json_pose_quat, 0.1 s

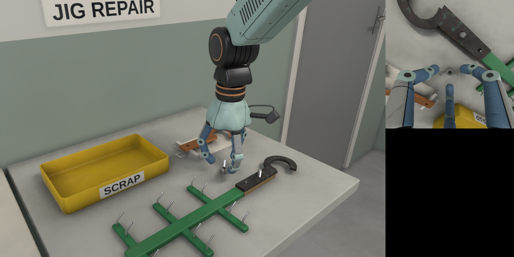R 487 -56 855, 1 1 -100, -27 96 0, 47, tips 0 -32 147, 28 16 147, -26 15 147. Base. Camera 25 314 1225, 76 -47 -45, -52 -85 0
{"arm": {"position": [0.487, -0.056, 0.855], "rotation": [0.003, -0.135, 0.991, 0.003], "gripper": 0.047, "thumb": [0.000, -0.032, 0.147], "index": [0.028, 0.016, 0.147], "middle": [-0.026, 0.015, 0.147]}, "base": [0.000, 0.000, 0.000]}

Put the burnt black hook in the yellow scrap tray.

{"arm": {"position": [0.485, -0.058, 0.875], "gripper": 0.046, "thumb": [0.000, -0.032, 0.146], "index": [0.027, 0.016, 0.147], "middle": [-0.027, 0.015, 0.146]}}
